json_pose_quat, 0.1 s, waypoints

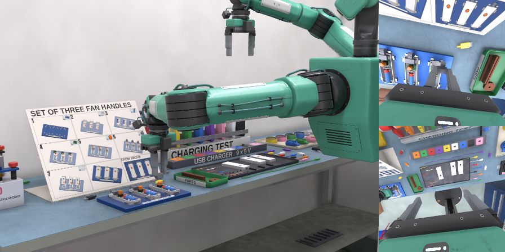R 536 36 1236, 0 0 -100, 0 -100 0, 110. L 491 464 864, 0 -1 -100, 0 -100 1, 25. Base. Camera -766 1495 1255, 73 -67 -15, -68 -73 0
{"right": {"position": [0.536, 0.036, 1.236], "rotation": [0.001, 1.000, 0.000, -0.001], "gripper": 0.110}, "left": {"position": [0.491, 0.464, 0.864], "rotation": [0.003, 1.000, 0.001, 0.000], "gripper": 0.025}, "base": [0.000, 0.000, 0.000]}

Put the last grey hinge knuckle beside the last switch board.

{"right": {"rotation": [0.000, 1.000, 0.000, -0.001]}, "left": {"position": [0.491, 0.482, 0.851], "rotation": [0.003, 1.000, 0.000, 0.003], "gripper": 0.021}, "base": [0.001, 0.000, 0.000]}
